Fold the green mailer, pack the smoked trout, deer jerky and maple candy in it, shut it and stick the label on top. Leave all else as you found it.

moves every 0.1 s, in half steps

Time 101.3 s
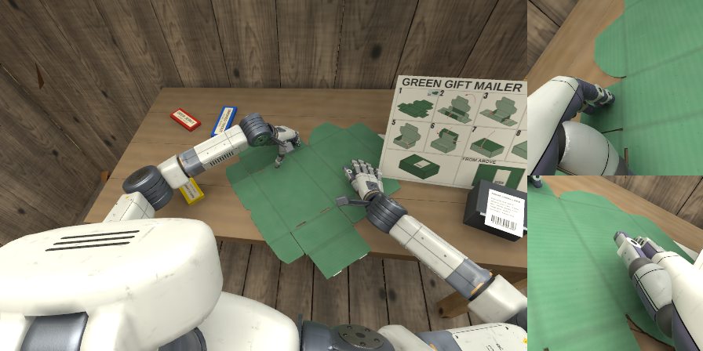C553 R546690373481593531521473594029t556604574i527643597m505653602r482645597l457624581e596645266 L497681410503600502435504424096t518511622i521394624m506392625r488393622l472396602e406643355

Rl484500494 Lm495512502
Rl484500494
Rl484500495 Lm494512502
Rl485500495 Lm494513502
hold
Rl486499496
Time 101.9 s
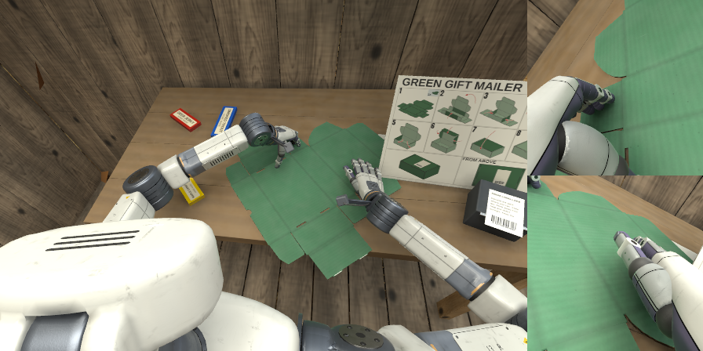C553 R546689373482593532521472594029t556604574i527643597m505653602r482645597l457624583e596645266 L497681410503600502435503424096t519511622i521394624m502394625r488393622l472396602e407643355

hold
Rl487500496 Lm498510503
Rl487499497
Lm499509503
Rl488498498 Lm500509503
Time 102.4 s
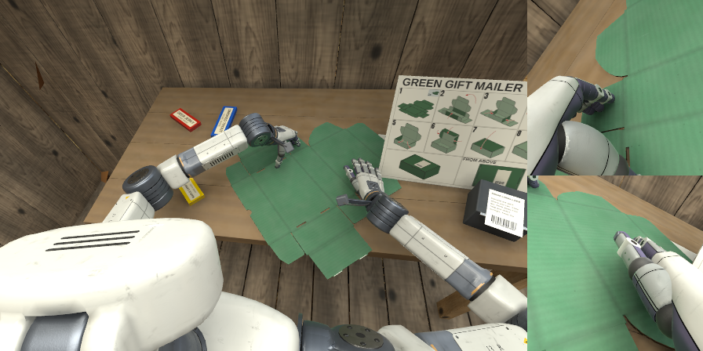C553 R546689373482593532522472594029t556604574i527643597m505653602r482645597l457624584e596645266 L497681410503600502435504424096t519510622i521394624m501395625r488393622l472396602e406643355

hold
Rl489499497 Lm500508503
Lm500508503
Rl489499497 Lm500508503
Rl490499498 Lm500508502
Lm500507502
Rl490500498 Lm500507502
